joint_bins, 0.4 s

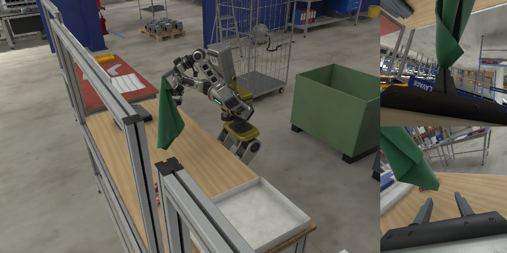R joints 100 68 -87 138 -123 39 56, 433 -98 1064, 69 62 -37, 63 -77 -11, 53. L joints 132 29 -66 61 -83 85 10, 509 128 1406, 71 -49 -50, 57 82 0, 3. Torso joints 334. Base. Camera 1058 1549 1977, -37 -78 -51, -89 46 -6

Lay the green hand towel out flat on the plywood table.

106 119 129 118 73 73 135 124 128 127 128 127 128 128 127 7 127 128 128 128
